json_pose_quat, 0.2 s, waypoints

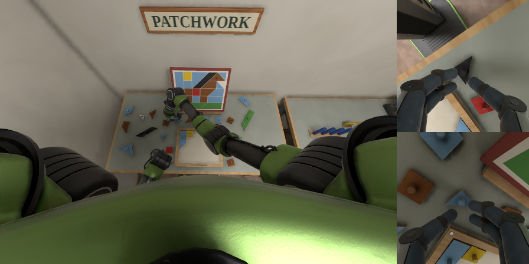R 512 139 854, 6 -11 -99, 57 -81 12, 16, tips 0 -17 145, 12 16 147, -12 16 147. L 218 194 854, -8 -9 -99, 64 76 -12, 16, tips 0 17 145, 12 -16 146, -12 -16 147. Base. Head -2 69. Camera 88 0 1674, 36 -1 -93, -4 -100 0
{"right": {"position": [0.512, 0.139, 0.854], "rotation": [0.060, 0.952, 0.299, 0.015], "gripper": 0.016, "thumb": [0.000, -0.017, 0.145], "index": [0.012, 0.016, 0.147], "middle": [-0.012, 0.016, 0.147]}, "left": {"position": [0.218, 0.194, 0.854], "rotation": [0.023, -0.344, -0.937, 0.058], "gripper": 0.016, "thumb": [0.000, 0.017, 0.145], "index": [0.012, -0.016, 0.146], "middle": [-0.012, -0.016, 0.147]}, "base": [0.000, 0.000, 0.000], "head": [-0.037, 1.199]}

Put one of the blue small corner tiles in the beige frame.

{"right": {"rotation": [0.060, 0.952, 0.298, 0.015], "gripper": 0.017, "thumb": [0.000, -0.018, 0.146], "index": [0.012, 0.017, 0.147]}, "left": {"position": [0.217, 0.194, 0.855], "rotation": [0.019, -0.343, -0.937, 0.060], "thumb": [0.000, 0.018, 0.145], "middle": [-0.012, -0.016, 0.146]}}
